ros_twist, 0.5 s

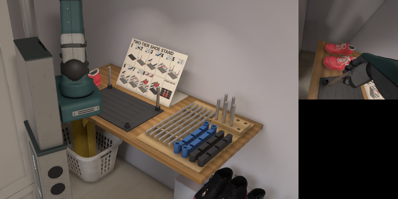R 187 370 176, -1 -2 -100, 37 93 -2, 6, tips 15 36 125, 25 57 126, 7 56 125. Base. Camera -290 -1240 929, 43 76 -48, 88 -48 2

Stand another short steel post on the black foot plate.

twist: {linear: {x: -0.011, y: 0.018, z: -0.027}, angular: {x: 0.01, y: 0.01, z: 0.04}}
gripper: {position: 0.000}
thumb: {thumb_x: 0.000, thumb_y: 0.000, thumb_z: 0.000}
index: {index_x: 0.000, index_y: 0.000, index_z: 0.000}
middle: {middle_x: 0.000, middle_y: 0.000, middle_z: 0.000}
cmd_vel: {linear: {x: 0.000, y: 0.000}, angular: {z: 0.000}}
